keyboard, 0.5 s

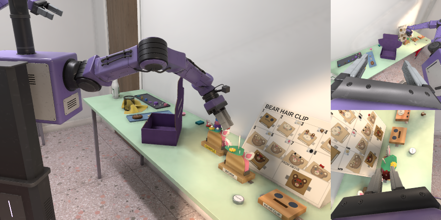R 259 435 1026, 49 79 -36, -60 1 -80, 24. L -550 10 1433, 88 47 -1, -9 15 -98, 94. Base. Camera 647, 0 34 94, 100 0 0

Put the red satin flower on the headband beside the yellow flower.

R> d6 f41 s11 e3 x1
